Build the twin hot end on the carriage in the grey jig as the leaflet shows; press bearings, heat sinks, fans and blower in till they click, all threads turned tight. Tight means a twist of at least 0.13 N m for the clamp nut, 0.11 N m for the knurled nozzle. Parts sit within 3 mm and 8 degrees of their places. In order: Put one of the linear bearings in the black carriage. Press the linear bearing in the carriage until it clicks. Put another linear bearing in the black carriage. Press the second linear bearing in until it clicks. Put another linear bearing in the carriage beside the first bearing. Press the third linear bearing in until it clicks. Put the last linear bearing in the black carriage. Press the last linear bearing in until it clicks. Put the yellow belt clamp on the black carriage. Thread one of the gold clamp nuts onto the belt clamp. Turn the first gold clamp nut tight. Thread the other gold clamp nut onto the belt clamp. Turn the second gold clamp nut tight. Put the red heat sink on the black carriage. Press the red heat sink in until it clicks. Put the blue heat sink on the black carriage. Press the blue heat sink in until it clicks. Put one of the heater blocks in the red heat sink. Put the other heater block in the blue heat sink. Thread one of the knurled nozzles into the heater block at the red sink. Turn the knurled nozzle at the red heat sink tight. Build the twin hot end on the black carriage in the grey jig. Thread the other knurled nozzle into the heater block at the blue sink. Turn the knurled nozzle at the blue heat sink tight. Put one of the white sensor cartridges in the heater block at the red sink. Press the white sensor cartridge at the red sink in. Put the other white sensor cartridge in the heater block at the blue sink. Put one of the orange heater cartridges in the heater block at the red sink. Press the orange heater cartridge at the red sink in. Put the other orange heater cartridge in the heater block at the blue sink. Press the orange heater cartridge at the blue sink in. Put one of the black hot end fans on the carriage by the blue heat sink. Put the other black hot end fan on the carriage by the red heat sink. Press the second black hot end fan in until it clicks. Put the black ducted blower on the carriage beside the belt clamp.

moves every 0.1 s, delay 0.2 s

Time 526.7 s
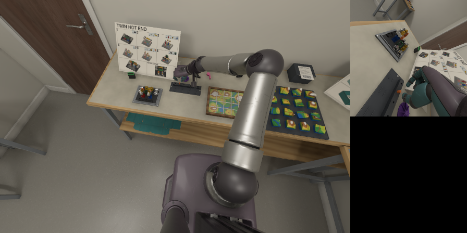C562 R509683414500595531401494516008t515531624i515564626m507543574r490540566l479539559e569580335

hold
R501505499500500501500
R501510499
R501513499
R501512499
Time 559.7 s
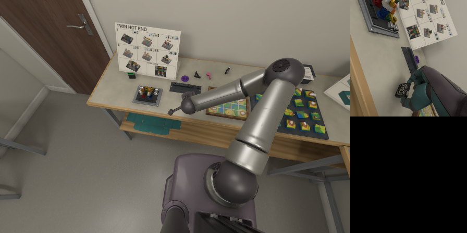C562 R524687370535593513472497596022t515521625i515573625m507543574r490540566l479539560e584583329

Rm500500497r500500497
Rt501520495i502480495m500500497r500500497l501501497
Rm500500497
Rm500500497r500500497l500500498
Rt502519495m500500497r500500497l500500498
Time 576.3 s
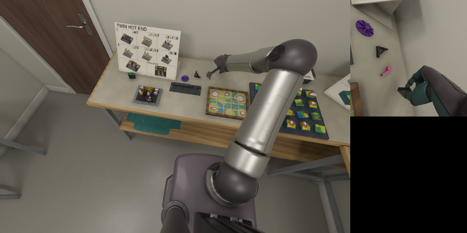C562 R574669423545587521467495594000t515538624i516558625m506545563r490543556l478542551e575565324

R465483466501523500500
R465485466501523500500
R467493468501522500500
R472503473501521500500
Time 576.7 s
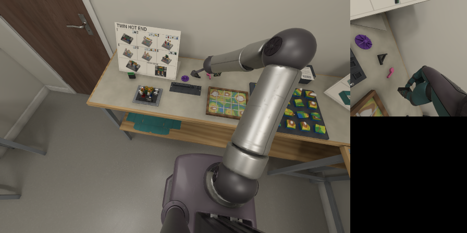C562 R561663411549587509494493600000t515538624i516558625m506545563r490543556l478542551e566556321

R481509482500516499500
R490507490500509499500
hold
R501500498
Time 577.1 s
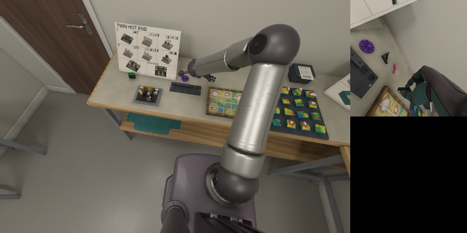C562 R552663402550587498517492598000t515538624i516558625m506545563r490543556l478542551e557555323

hold
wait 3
R502500500500500501500
hold
hold
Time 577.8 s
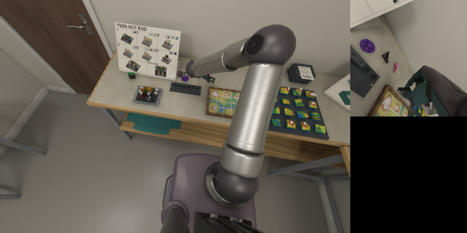C562 R551664401551586498519492598000t515538624i516558625m506545563r490543556l478542551e556556323

Rt503512496
hold
hold
B500503500
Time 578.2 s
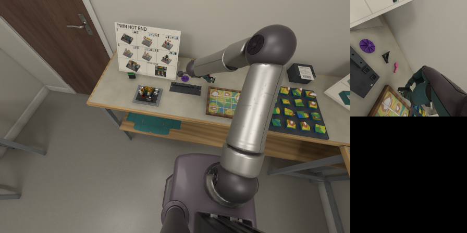C562 R551664402550587498519492598000t515538624i516558625m506545563r490543556l478542551e556556323

B502511500
B504523500
B506535500
B507546499
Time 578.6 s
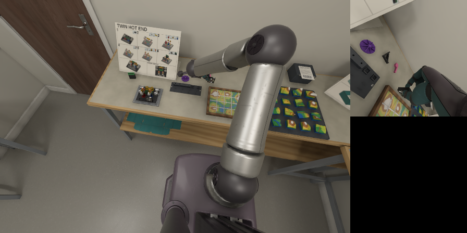C562 R551664402550587498519492598000t516538624i516558625m506545563r490543556l478542551e555556324

B508554499
B509559499
B510562500
B510563500
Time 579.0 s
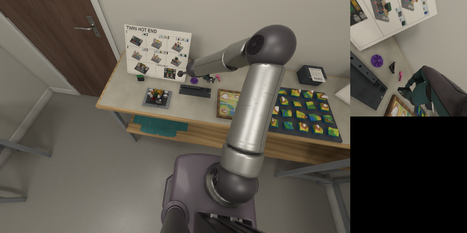C562 R547665403550587498518492598000t516538624i516558625m506545563r490543556l478542551e552557324

B510561500
B509557499
B508551499
B507542499
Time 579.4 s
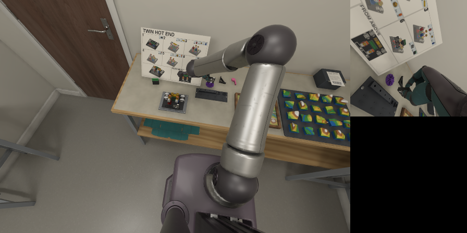C561 R542662404550587497520492598000t516538624i516558625m506545563r490543556l478542551e545554325

B505532500
B503521500
hold
hold
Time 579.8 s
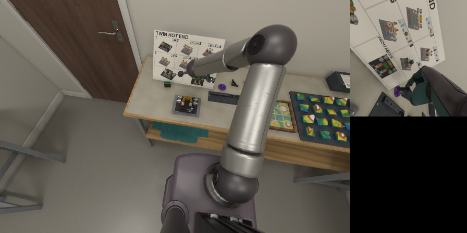C562 R552663403550587497519492598000t516538624i516558625m506545563r490543556l478542551e557555325

hold
hold
hold
hold
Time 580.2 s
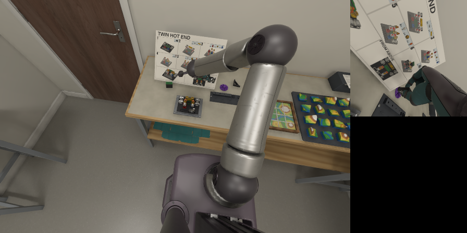C562 R551664401550587498519492598000t516538624i516558625m506545563r490543556l478542551e555556322

hold
hold
R498490496
R492482491
